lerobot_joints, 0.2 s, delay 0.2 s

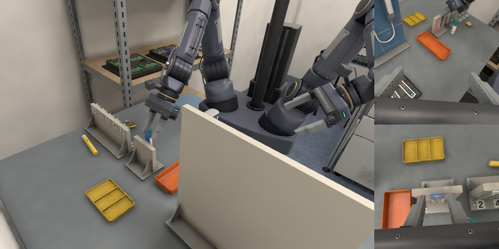R joints -37 30 -28 105 -42 25 52, 559 -151 139, 56 -7 -82, -13 -99 0, 36. L joints 19 -8 -4 112 36 69 85, 379 229 271, 37 -70 -61, -85 -52 8, 110. Torso joints 500. Base. Camera 1025 297 625, -69 -45 -57, -58 81 6
{"right_j1.pos": -36.9, "right_j2.pos": 29.7, "right_j3.pos": -27.6, "right_j4.pos": 104.7, "right_j5.pos": -42.0, "right_j6.pos": 24.8, "right_j7.pos": 52.3, "right_grip.pos": 33, "left_j1.pos": 19.2, "left_j2.pos": -7.9, "left_j3.pos": -3.8, "left_j4.pos": 112.4, "left_j5.pos": 36.4, "left_j6.pos": 68.7, "left_j7.pos": 84.8, "left_grip.pos": 100, "t1.pos": 500.1, "forward.pos": 0.0, "left.pos": 0.0, "turn_left.pos": 0.0}

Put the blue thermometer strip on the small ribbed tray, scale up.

{"right_j1.pos": -36.5, "right_j2.pos": 30.2, "right_j3.pos": -27.5, "right_j4.pos": 104.4, "right_j5.pos": -41.9, "right_j6.pos": 24.5, "right_j7.pos": 52.2, "right_grip.pos": 14, "left_j1.pos": 19.2, "left_j2.pos": -7.9, "left_j3.pos": -3.8, "left_j4.pos": 112.4, "left_j5.pos": 36.4, "left_j6.pos": 68.7, "left_j7.pos": 84.8, "left_grip.pos": 100, "t1.pos": 500.1, "forward.pos": 0.0, "left.pos": -0.1, "turn_left.pos": 0.0}
